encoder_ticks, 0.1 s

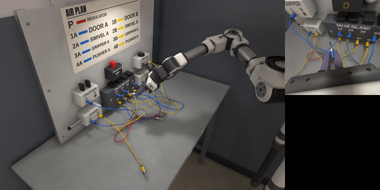R joints 52 101 -96 121 -119 50 57, 788 126 999, 61 32 -73, 46 -89 -1, 12. Torso joints 680. Base. Camera 288 804 1576, 47 -67 -57, -82 -57 0
2644,3193,957,3426,690,2612,2696,12,680,0,0,2048

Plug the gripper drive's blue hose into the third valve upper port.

2646,3168,932,3393,600,2679,2821,0,681,0,0,2048
